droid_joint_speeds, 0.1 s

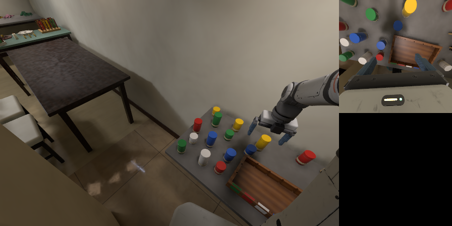R joints 4 13 116 0 52 -4, 498 -29 266, 0 0 -100, 0 -100 0, 110. Torso joints 539. Base. Camera -3 185 773, 64 30 -71, 42 -91 0

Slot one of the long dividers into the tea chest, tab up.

[0.15, -0.01, 0.06, 0.00, -0.06, 0.11, 0.36, 0.000, 0.016, 0.001, 0.01]
